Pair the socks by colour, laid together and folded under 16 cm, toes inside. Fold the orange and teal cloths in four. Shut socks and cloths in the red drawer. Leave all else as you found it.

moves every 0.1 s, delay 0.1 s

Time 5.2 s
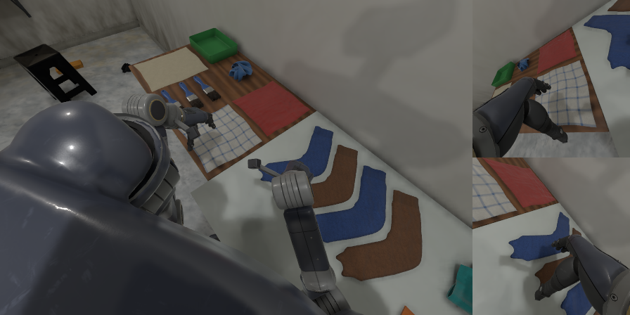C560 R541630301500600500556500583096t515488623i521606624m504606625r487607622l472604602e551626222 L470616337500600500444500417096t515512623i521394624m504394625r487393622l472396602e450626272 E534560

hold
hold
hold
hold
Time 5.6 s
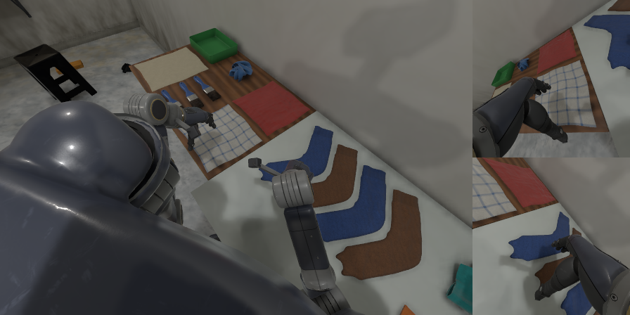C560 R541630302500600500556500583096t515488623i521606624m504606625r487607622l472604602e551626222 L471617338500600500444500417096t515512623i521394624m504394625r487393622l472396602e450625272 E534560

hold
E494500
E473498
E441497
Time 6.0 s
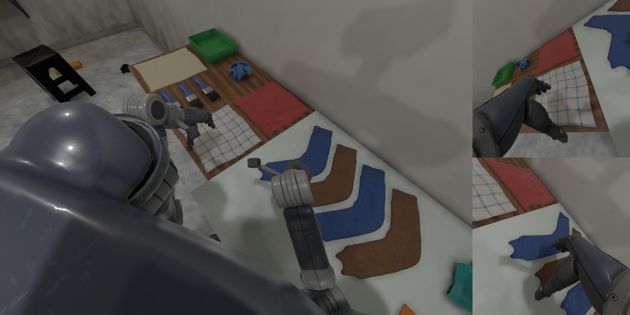C560 R540630302500600500555500583096t515488623i521606624m504606625r487607622l472604602e551626223 L469616337500600500445500417096t515512623i521394624m504394625r487393622l472396602e449626271 E534560

E407495
E381494
E369493
E372493
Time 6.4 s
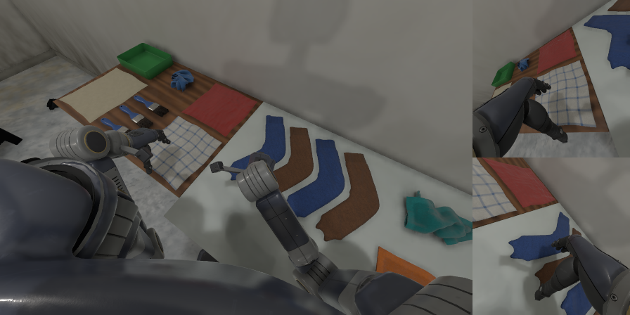C559 R509631311500600500519500598096t515488623i521606624m504606625r487607622l472604602e550626243 L430617316500600500481500402096t515512623i521394624m504394625r487393622l472396602e437626248 E511559

E391494
E422495
hold
hold
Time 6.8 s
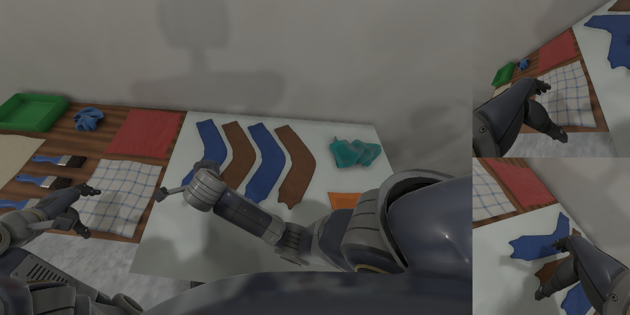C557 R472631306500600500474500597096t515488623i521606624m504606625r487607622l472604602e539627262 L399617277500600500526500403096t515512623i521394624m504394625r487393622l472396602e435627218 E485557

hold
hold
hold
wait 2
R503500502t500507501i500493501m500492500r500493500l500495503 L503500500t500493501i500507501m500508500r500508500l500505503
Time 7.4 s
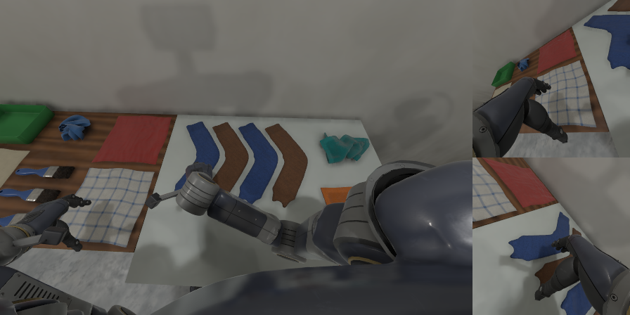C557 R469631305500600500470500596096t515488623i521606624m504606625r487607622l472604602e538627264 L397617273500600500530500405096t515512623i521394624m504394625r487393622l472396602e436627216 E483557

R504500505t500512501i500488501m500488500r500488500l500491505 L506500501500501500500t500489501i500512501m500512500r500512500l500509505
R507500510t500512501i500487501m500488500r500488500l501491504 L511500503500503500500t500488501i500513501m500512500r500512500l501509504e508502507
R510500514500499500500t500503500i500499500m500501500r500494500 L515500505500503500500t500496501i500501500m500501500r500506500
R514500518t500510501i500496501m500498500r500494500l500496502 L519501506500504500500t500485501i500506501m500503500r500506500l500504502
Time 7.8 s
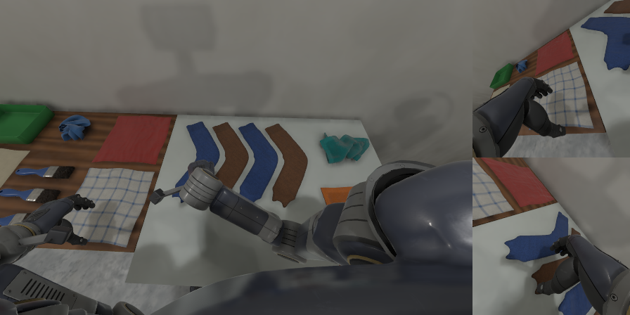C557 R471631309500600500470500595078t515500624i521593626m504594625r488594622l472595607e538627264 L400618274500600500527500404079t515500624i521407626m504406625r488406622l472405607e438627217 E483557

R516500522500499500500t500504500i500498500m500496500r500497500 L523502507500505500500t500496500i500503500m500505500r500504500
R518500526500498500500m500495500r500497500 L527502509500506500500t500500499i500503499m500505500
R519500529i500499499m500496500 L531502510500507500500t500503499i500501499m500503500
R521501531501499501500t500505500i500499500m500498500 L534503511500507500500t500490500i500504500m500503500
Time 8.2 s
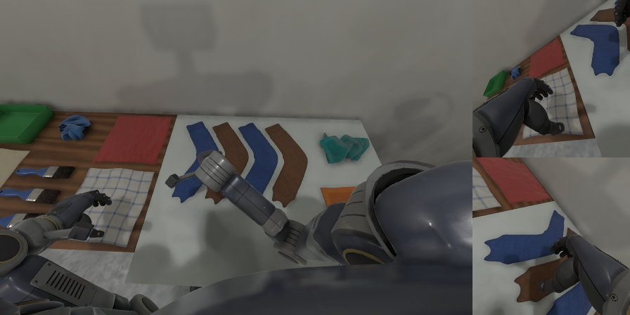C557 R478632319500600499468501595072t515504625i521591626m504592625r488590622l472592608e540627263 L410619277500600500520500402071t515496625i521410625m504410625r488410622l472408608e445628220 E483557

R522501533501498500500t501517500i500493501m500495500 L536504512500508500500t500501500i500501500m500501500
R523501535500498500500t500503500i500498500m500499500 L538504513500509500500t500502500i500499500
R524500537500498500500t500494500i500501500 L540504513500509500500
R524501537500498500500i500503499 L542504513501509500500i500499500e536492497
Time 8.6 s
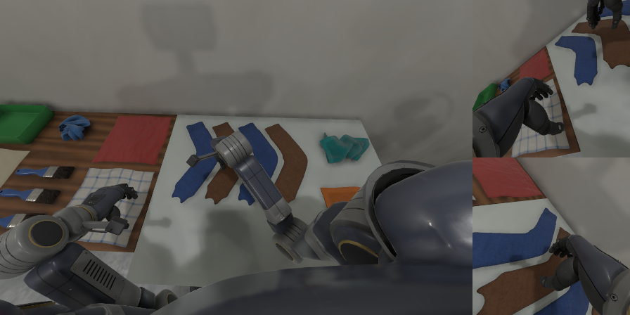C557 R487632334500600499465501594060t516513625i521587626m504588625r488590622l472592608e540627264 L426621283500600499507499400069t515495625i521411625m504411625r488410622l472408608e458627222 E483557

R524501537501498500500 L544504514501509500500e533491493
R525501537501498500500 L545505515500510500500e522492489
R525501537 L545506515500510500500e513494487
R523501536500498500500 L545506515501510500500e513495490
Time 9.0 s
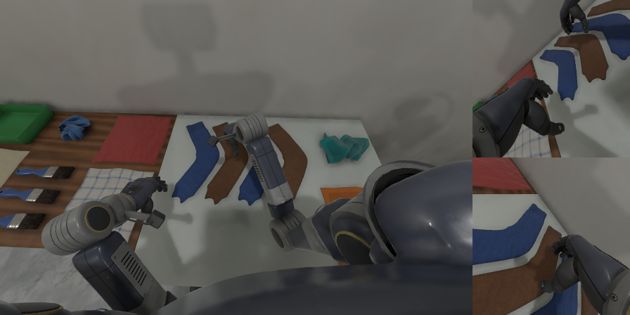C557 R498633351500600500463501593069t515505625i521589625m504589625r488590622l472592608e538626270 L445623290500600499493499400069t515495625i521411625m504411625r488410622l472408608e470624219 E483557

R522502534 L545506515501510500500e510496493
R521502533501498500500 L545506515500509500500e504497496
R520501531 L545506515500509500500e502498499
R518501527501499500500 L544506514500510499500e505498502
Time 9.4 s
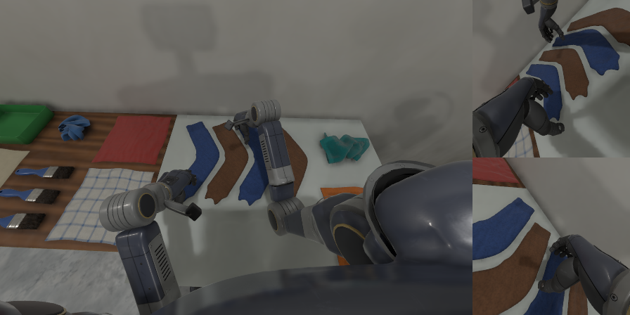C557 R507634366500600499460501592069t515505625i521589625m504589625r488590622l472592608e536624279 L465626297499600499478499402069t515495625i521411625m504411625r488410622l472408608e474622215 E483557

R516501524501499500500 L543506514501509499500e509497504
R513502521 L542506513501508499500
R511502517500499500500 L540506512500508500500
R508502512 L537507512500508500500
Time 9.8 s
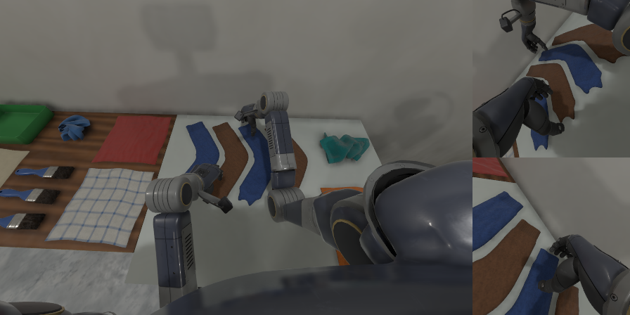C557 R514635377500600500458500591069t515505625i521589625m504589625r488590622l472592608e536620286 L484629303500600499466499406069t515495625i521411625m504411625r488410622l472408608e478621216 E483557

R505502508 L534507511501507500500
R503502504 L532507509501506499500
R502502502 L529507508501505499500
R501504501 L525506507500504500500
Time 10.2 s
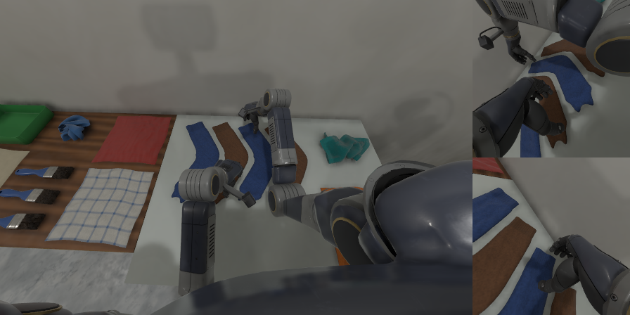C557 R516636380500600500458501591069t515505625i521589625m504589625r488590622l472592608e536619289 L498632308500600500456499410069t515495625i521411625m504411625r488410622l472408608e484618219 E483557

R501506501 L522506506500504500500
R501507501 L518507504
R500506501 L514507502501501499500
R500507500 L511507501501501499500
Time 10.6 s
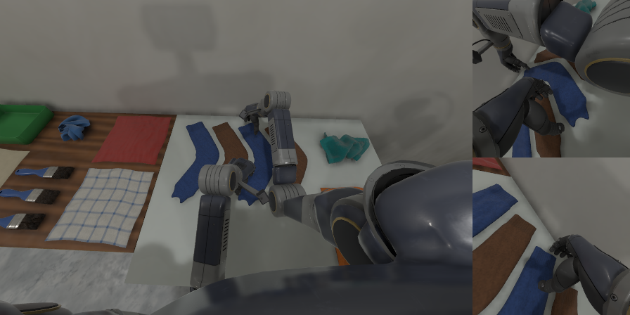C557 R516639381500600500458500591069t515505625i521589625m504589625r488590622l472592608e537619289 L507635311499600499452499412069t515495625i521411625m504411625r488410622l472408608e487616220 E483557

R500508500 L508509500
R500507500 L507511500500500500500
R500507500 L507512500e495503500
R500507500 L507512500
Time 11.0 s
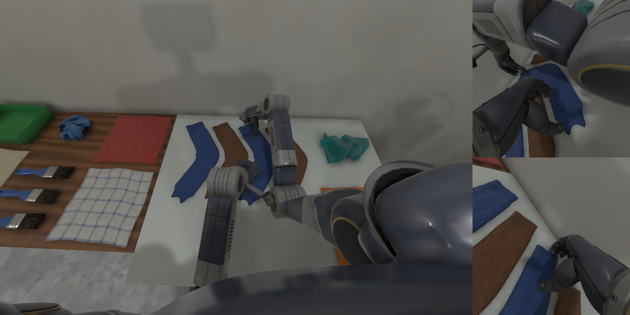C557 R517643382500600500458500591069t515505625i521589625m504589625r488590622l472592608e537620288 L512640312500600500451500413069t515495625i521411625m504411625r488410622l472408608e487616219 E483557

R500506500 L506512500
R500505500 L505511499
R500504499 L503509499
R500503499 L502507500
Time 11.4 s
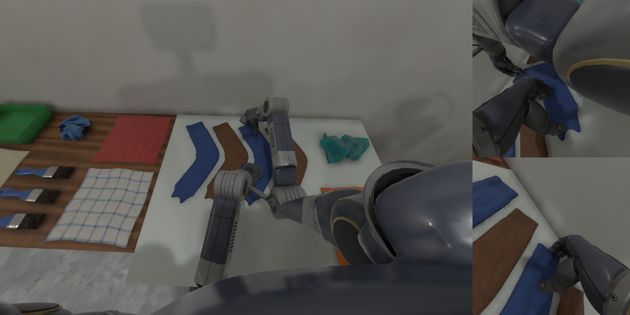C557 R517646382500600500458501591069t515505625i521589625m504589625r488590622l472592608e537620288 L514645312500600500451500413069t515495625i521411625m504411625r488410622l472408608e485617218 E483557

L502504500
R499500499 L501502499
hold
hold
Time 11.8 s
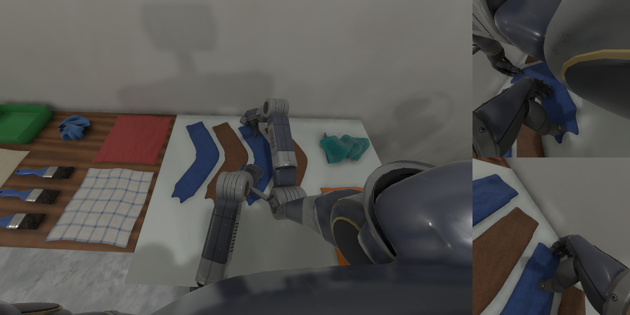C557 R517647382500600500458500591069t515505625i521589625m504589625r488590622l472592608e537620287 L515647312500600500452500413069t515495625i521411625m504411625r488410622l472408608e485617218 E483557

L499499499
R500499499
hold
L499499498
R499498498
L499499498
hold
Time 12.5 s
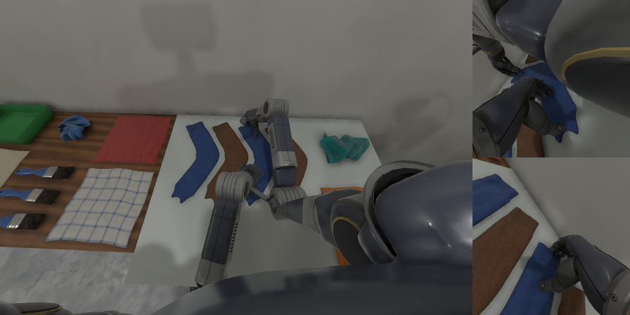C557 R517646382500600500458500591069t515505625i521589625m504589625r488590622l472592608e537620287 L515646312500600500452500413069t515495625i521411625m504411625r488410622l472408608e484617218 E483557

hold
R500500499 L499501499
R500501499501500501500 L499502499
R500503499 L500503499501500499500
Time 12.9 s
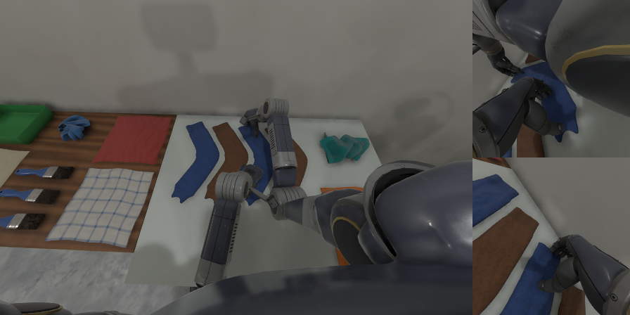C557 R517647382500600500458500591069t515505625i521589625m504589625r488590622l472592608e537620287 L515647312500600500452500413069t515495625i521411625m504411625r488410622l472408608e484617218 E483557

R500503499501500500500 L500503499
R500503499501500500500 L499503499501500500500
R499502499501500500500 L499502499501500500500
R499501498501500500500
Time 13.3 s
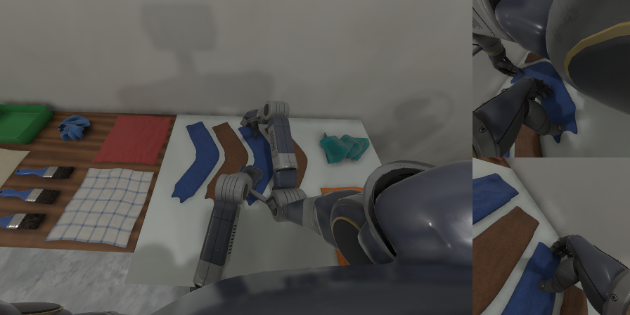C557 R517648382499600501458499591069t515505625i521589625m504589625r488590622l472592608e538621286 L515648312500600501451501413069t515495625i521411625m504411625r488410622l472408608e483618217 E483557

hold
hold
hold
R500500499 L499501499
R500501499 L499502498
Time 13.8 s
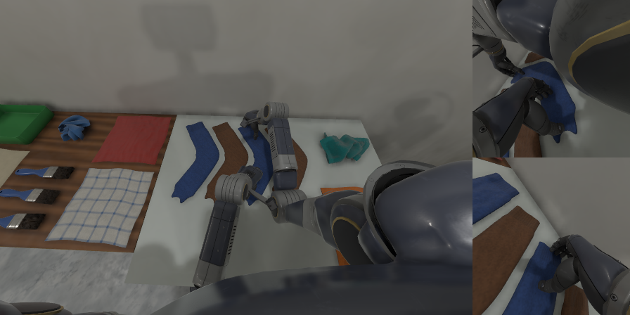C557 R517648382499600502458498591069t515505625i521589625m504589625r488590622l472592608e538621285 L515648312501600501452501413069t515495625i521411625m504411625r488410622l472408608e483618217 E483557

R500501499 L500502498
hold
hold
hold
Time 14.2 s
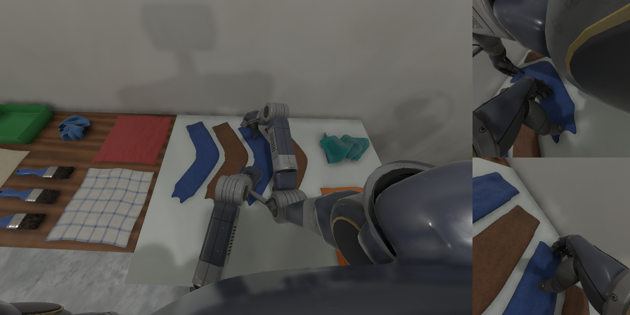C557 R517649382499600502458498591069t515505625i521589625m504589625r488590622l472592608e538621285 L515649312501600501452502413069t515495625i521411625m504411625r488410622l472408608e482619217 E483557

R499500499 L499500499
R499501499 L499501499
hold
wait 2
R500501499t500500499 L500501499
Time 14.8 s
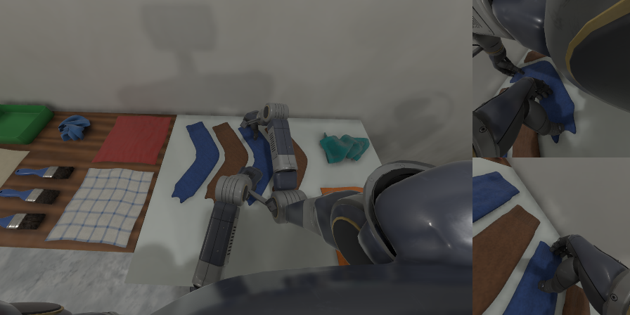C557 R517649382499600502458498591070t515505625i521589625m504589625r488590622l472592608e538621285 L515650312501600501452502413069t515495625i521411625m504411625r488410622l472408608e482619217 E483557

hold
R499501499 L499501499
Rt499500500
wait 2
R500501499
R500502499 L500502499t500501499
hold
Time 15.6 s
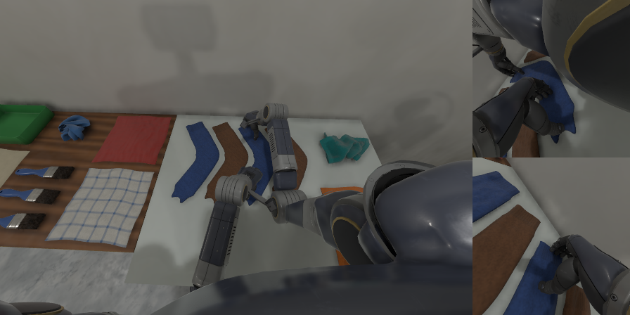C557 R517650382499600502458498591070t515504624i521589625m504589625r488590622l472592608e538621285 L515650312501600502452502413070t515495624i521411625m504411625r488410622l472408608e482619217 E483557

Rt500501501 Lm500499500
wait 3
Rm500501500 Lt500501501
hold
hold
Rt500499500i500499500m500499500r500495500l500495501 Lt500496500i500502500m500501500r500506500l500506501
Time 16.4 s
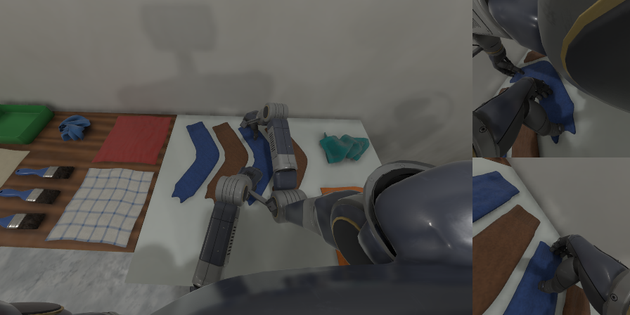C557 R517650383499600502458498591070t515504625i521589625m504589625r488590622l472592608e538621286 L515650312501600502452502413070t515496625i521411625m504411625r488410622l472408608e482619217 E483557

Rt500509500i500494500m500497500r500494500l500494501 Lt501488500i500505500m500503500
Rt501519499i500489500m500495499 Lt501480499i500510500m500505500
Rt501525498i500487500m500493500r500497500l500497500 Lt501478498i500511500m500506500r500503500l500502500
Rt502526496i500486499m500490499r500494500l500495500 Lt501483498i500510500m500508500r500505500l500505500
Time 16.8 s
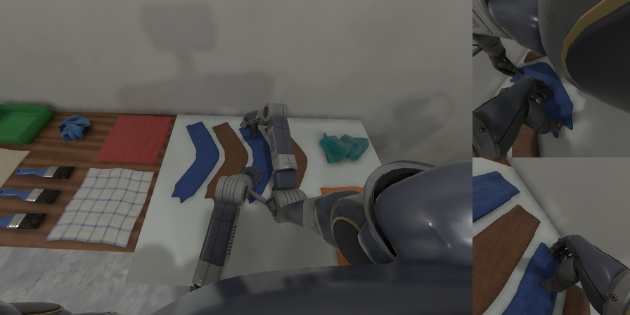C557 R517650383499600501458498591055t515514625i521581625m504585625r488584622l472586609e538621286 L515650312501600501452501413052t515483624i521418625m504414625r488416622l472414609e482619218 E483557

Rt501515497i500489498m500490499r500490500l500490500 Lt500493499i500508500m500509500r500509500l500509500
Rt500505499i500492499m500491500r500488500l500489500 Lt500499500m500508500r500509500l500509500
Rt499498501m500494501r500489500l500490500 Lt500502501m500506500r500508500l500508500
Rt499496502i500499501m500496501l500493500 Lt500503501i500504500m500504500r500506500l500506500
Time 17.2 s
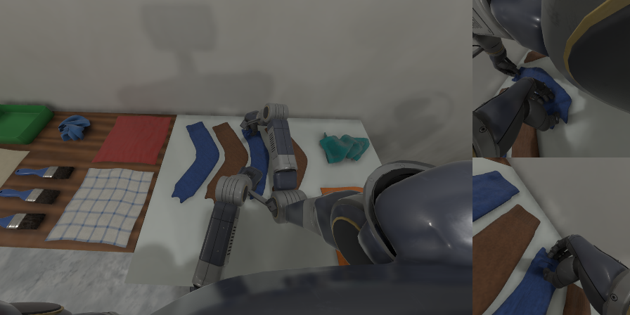C557 R517650382499600502458498591026t517530622i521568624m504574624r488572622l472574609e538621285 L515650312501600502452502413033t516472623i521425626m504423625r488426622l472424609e482619217 E483557

Rt499496501r500496500 Lm500503500r500504500
Rt499494501i500504501m500502500r500502500l500502500 Lt500505501i501500500m500501500r500499500l500498500
Rt499488501i500510501m500507500r500510500l500510500 Lt500510501i500495500m500496500r500492500l501492500
Rt499485501i500513500m500511500r500511500l501512500 Lt500514501i500492500m500493500r500488500l501491500
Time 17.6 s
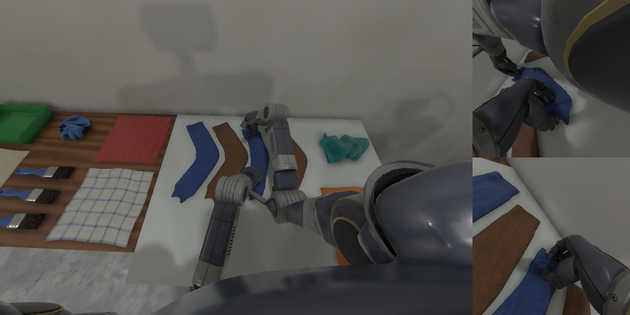C557 R517650382499600502458498591030t516526623i521570625m504572625r488569622l472571609e538621285 L515650312501600502452502413035t515476624i521426626m504425625r488429622l472427609e482619217 E483557

Rt499486501i500512500r500511500 L499502499t500513500i500492500m500493500r500490500l500490500
Rt499488501i500508500r500507500l500506500 Lt500511500i500494500m500495500
Rt500491500i500503500 Lt500508500i500496500m500497500
Rt500492500 Lt500506500
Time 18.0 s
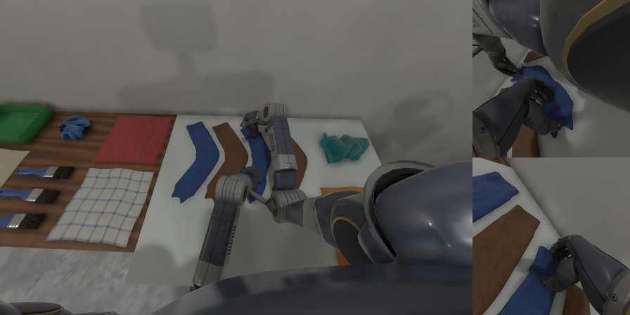C557 R517650383499600502458498591055t515513624i521583625m504582625r488582622l472583610e538621286 L515650312501600502452502413056t515489624i521417626m504417625r488417622l472415610e482619217 E483557

Rt500499500i500496500m500498500r500498500l500499500 Lt500499500i500502500m500502500r500502500l500502500
Rt500507500i500498500m500499500r500495500l500495500 Lt500491500i500503500m500502500r500505500l500505500
Rt501515499i500495500m500498500 Lt501480498i500508499m500504499
Rt501521498i500493500m500497500 Lt502472495i500512498m500506499
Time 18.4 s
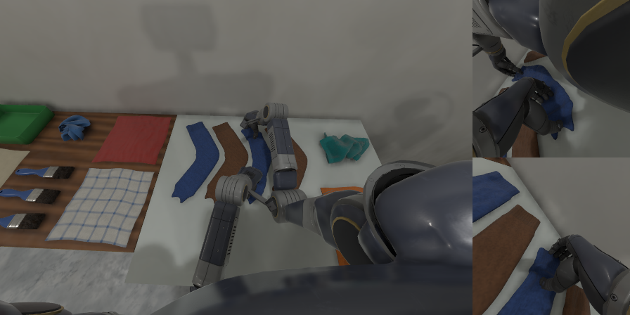C557 R517650383499600502458498591054t515512624i521581625m504581625r488579622l472581610e538621286 L515650312501600501452502413054t515487624i521418625m504418625r488420622l472419610e482619217 E483557

Rt502521496i500491499m500495499r500497500l500498500 Lt502476495i500513498m500508499r500504500l500503500
Rt501514497i500492499m500494499r500495500l500496500 Lt501489498m500507500r500506500l500506500
Rt500505499m500494500r500493500l500494500 Lt499501501i500505500m500505500r500508500l501508500
Rt499498501i500499500l500494500 Lt499506503i500502501m500504501r500507500l501507500
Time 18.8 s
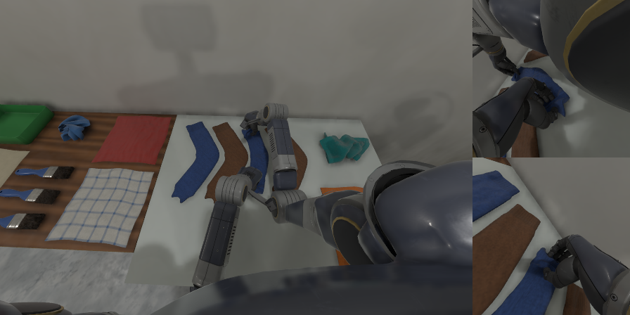C557 R517650382499600502458498591026t516532621i521571624m504575624r488575622l472577610e538621285 L515650312501600502452502413019t517462620i521431624m504426624r488426622l472424610e482619217 E483557

Rt499496502m500498501r500496500l500495500 Lt499507503i500500501r500505500l500505500
Rl501498500 Lt499506502r500502500l500502500
Rt499494502i500502501m500501501r500502500l501502500 Lt500508501i500497500m500500501r500497500l500497500
Rt499490502i500504501m500503501r500505500l500506500 Lt500511501i500495501m500498500r500493500l500493500
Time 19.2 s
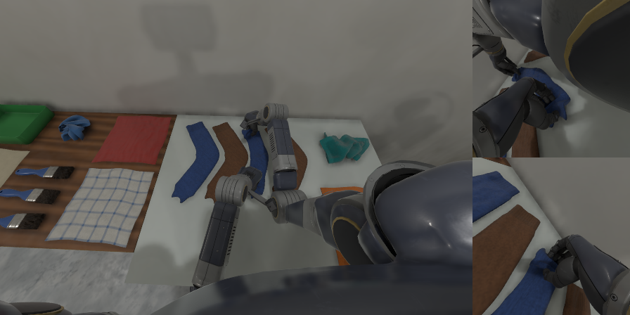C557 R517650382499600502458498591027t516530623i521571624m504572625r488570622l472571610e538621285 L515650312501600502452502413025t515469623i521431625m504427625r488432622l472430610e482619217 E483557

Rt499489501r500506500l500506500 Lt500511501i500494501m500497500r500493500l500493500
Rt499490500m500503500 Lt500509501i500495501
Rt499491500i500501500 Lt500507500m500498500
Lt500506500i501496500
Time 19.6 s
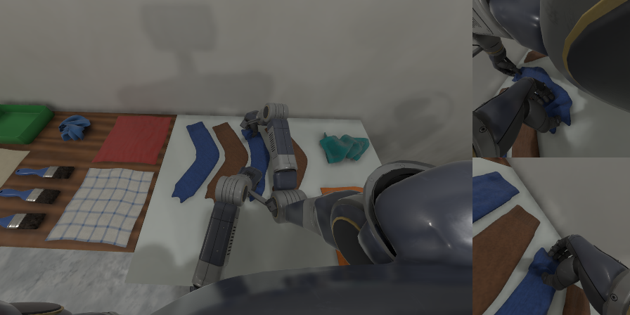C557 R517650383499600502458498591039t515520624i521575625m504575625r488576622l473578610e538621286 L515650312501600502452502413040t515480624i521426626m504424625r488425622l472423610e482619217 E483557

Rt500494501
Rt500502500i500498500r500494500l500494500 Lt500497500i500502500r500506500l500506500
Rt501511499i500494499m500498500 Lt501488499i500507499m500502500
Rt502520496i500490498m500495499 Lt501479496i499512498m500505499
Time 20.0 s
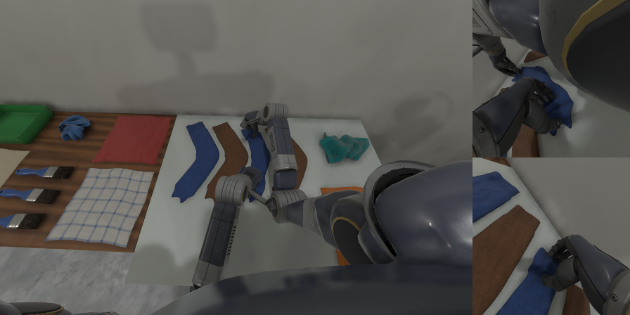C557 R517650383499600502458498591042t515518624i521574625m504576625r488573622l473574610e538621286 L515650312501600502452502413043t515482624i521425625m504424625r488428622l472426610e482619217 E483557

R500502499t502522495i500490498m500494499 Lt502476494i499513497m500506498
Rt502520495i500490498m500493499r500497500l500497500 Lt502481495i500511498m500508499r500502500l500502500
Rt500511497m500495499r500496500l500496500 Lt501492498r500504500l500504500
Rt499501501i500498500m500496500r500495500l500495500 Lt499502502i500502501r500505500l500505500
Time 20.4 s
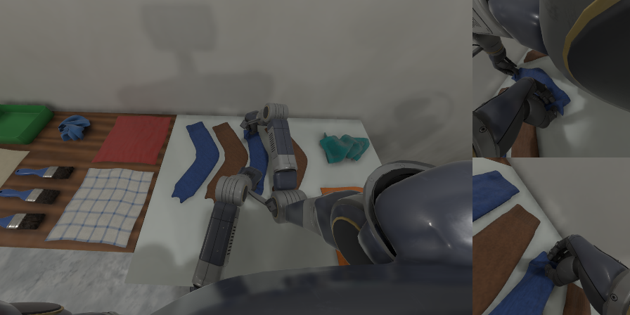C557 R517650382499600502458498591009t517541619i521561623m504568624r488569622l472570610e538621285 L515650312501600502452502413007t517457619i521439623m504431624r488431622l472429610e482619217 E483557

Rt499496502i500500501m500498501r500495500l500495500 Lt499505503m500502501r500505500l500505500
Rt499493503i500502501r500496500 Lt499507503i500500501r500504500l500504500
Rt499497502i500500501m500499501r500496500l500497499 Lm500502501r500504500l500504500
Rt499497502i500500501l500497499 Lt499504501m500502500r500503500
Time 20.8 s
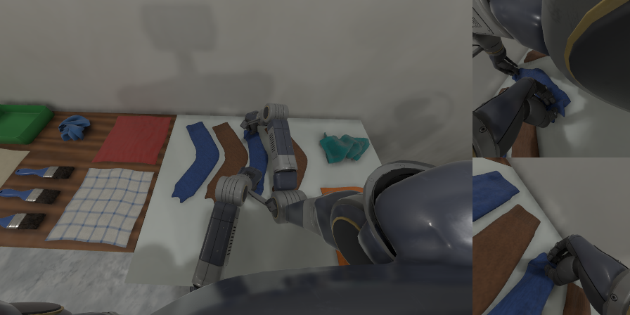C557 R517650382499600502458498591011t516538622i521561624m504565624r488563622l472565610e538621285 L515650312501600502452502413012t516462622i521439624m504433625r488437622l472435610e482619217 E483557

Rt500503499i500497500m500498500r500498500 Lt500499500i500502500m500503500l500502500
Rt500505498i500496499m500497499r500498500l500498500 Lt500496499i500503499m500503499r500501500
Rt501511496i500493498m500495499r500498500 Lt501489496i500507498m500505499r500501500
R500500499t501511496i500494498 Lt502484494i500509497m500506498l500501500
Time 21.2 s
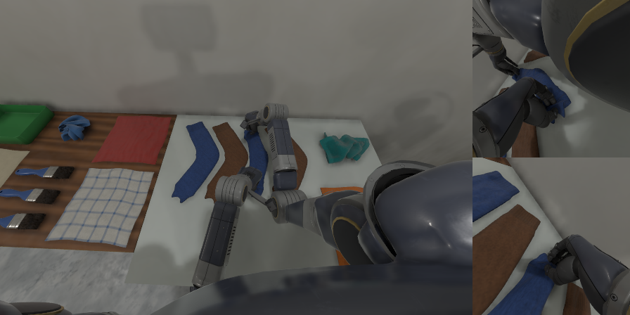C557 R517650382499600502458498591006t517540621i521558624m504563624r488560622l472562609e538621285 L515650312501600502452502413008t516461622i521441624m504435624r488440622l472438610e482619217 E483557

Rt501518493i499490497m500495499l500499500 Lt502480491i499511496m501508498r500501500
Rt502519492i499489496m500495499r500498500l500498500 Lt503480490i499513495m501507498r500502500l500502500
Rt502519491i499487496m500495499l500498500 Lt503480490i499514495l501502500
Rt502520490i500485494m500494498r500497500l500497500 Lt503479490i500515495m500505499r500503500l501503500
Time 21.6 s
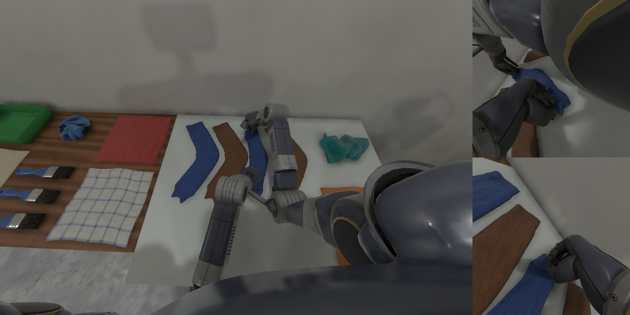C557 R517650382499600502458498591000t516544621i521558624m504558624r488558622l472560609e538621285 L515650312501600502452502413000t516457621i520442624m505441623r488441622l472439610e482619217 E483557

Rt502521489i500484494m500494498r500497500l500497500
Rt503521489m500495498 Lt503478489i500517494m500505498r500502500l500502500
Ri498483494r500498500l500498500 Lm500506498r500502500l500502500
Rt503520490i497483493m501495498 Lt502478489i498518493
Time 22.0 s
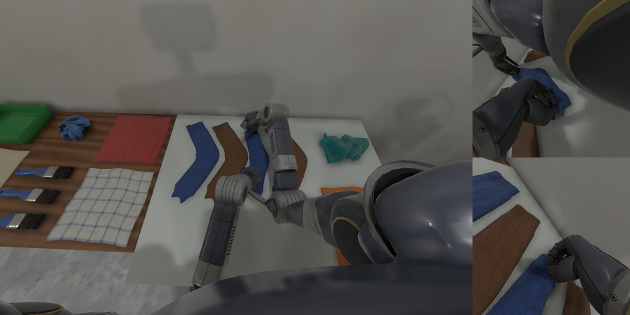C557 R517650382499600502458498591000t516546620i523558625m504555623r488555622l472557609e538621285 L515650312501600502452502413000t517456621i522442625m504442623r488444622l473442610e482619217 E483557

Lr500502500l500502500
Rt504521490i498482493r500499500l501499500 Lt502477488m500506498
Rm500494498 Li499518493
Rt504521489i499481492r500498500l500499500 Lt503476488r500501500
Rm500493498l500499500 Li498519493l500501500
Ri500480492l500499500 Lm501506498r500501500
